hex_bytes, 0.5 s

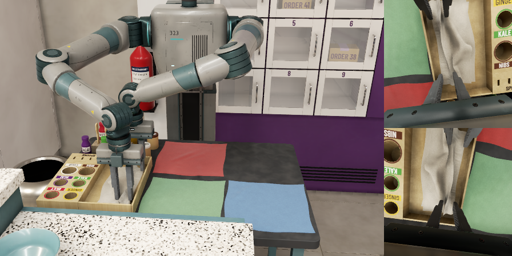R -212 697 1045, 0 100 0, 100 0 -9, 30. L -196 695 1218, 0 100 0, -100 0 9, 30. Base. Camera 731, 0 41 91, 100 1 0

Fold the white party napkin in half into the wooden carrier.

7FD80F806800800800C4D8037F7803800800800C31800800800
